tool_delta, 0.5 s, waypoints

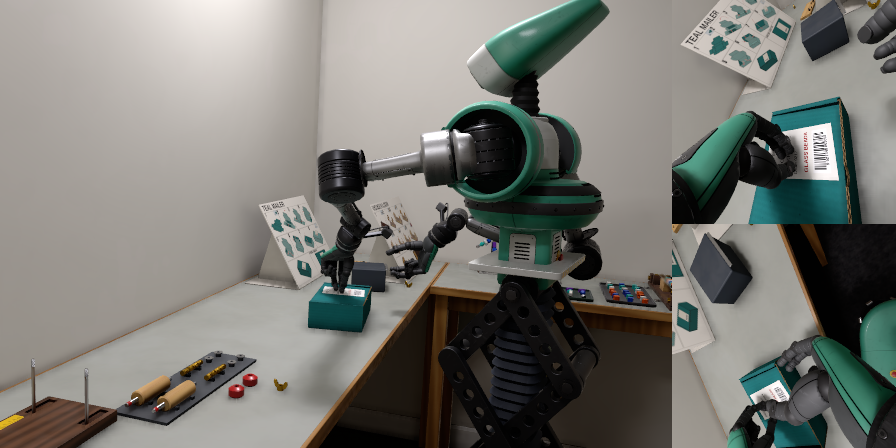R 177 340 1755, -96 27 5, 27 86 43, 50, tips 15 14 124, 24 79 126, 7 79 125, -10 40 66, -21 39 60. L 32 407 1698, -2 100 2, 37 2 -93, 8, tips 14 -35 124, 23 -58 125, 6 -58 125, -10 -40 66, -21 -39 59. Base. Camera 1292, 1 14 99, 100 -5 0

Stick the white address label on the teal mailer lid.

R501501501500500500501t500500500i500500500m500500500r500499500l500500500 L511507506500500500499t502500500i501500501m500500500r500500500l500500500 B500500500
